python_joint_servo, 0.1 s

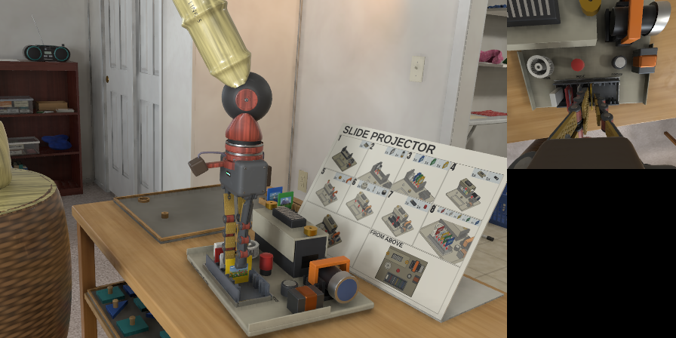R joints 41 10 41 99 0 30 -25, 393 -319 74, -1 0 -100, -27 -96 0, 11. Torso joints 273. Base. Camera -126 -936 435, 64 73 -24, 76 -65 5
arm.servo_j([0.722, 0.179, 0.718, 1.724, -0.007, 0.528, -0.438])
arm.gripper.move(0.011)
torso.move(0.273)
base.move(0.000, 0.000, 0.000)

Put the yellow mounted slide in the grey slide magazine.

arm.servo_j([0.721, 0.176, 0.715, 1.725, -0.009, 0.533, -0.436])
arm.gripper.move(0.013)
